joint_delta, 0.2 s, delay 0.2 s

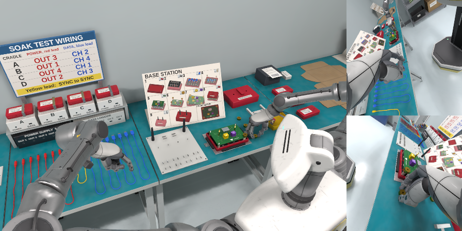R joints 75 96 -97 115 124 -31 -49, 513 -425 16, 0 0 -100, 52 86 0, 14, tips 16 34 134, 26 64 135, 6 64 136, -11 44 63. L joints 115 91 -104 117 134 -63 -49, 512 321 231, 0 14 -99, -6 99 14, 0, tips 27 -85 102, 31 -119 131, 6 -44 70, -11 -41 63. Torso joints 625. Base. Camera -113 455 998, 65 -40 -65, -54 -84 -1

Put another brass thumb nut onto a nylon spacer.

R516517515508502473514486t501512497i498494498m501495497r500501498 Lt500500500i500500500m501500499r500501501 B500500500
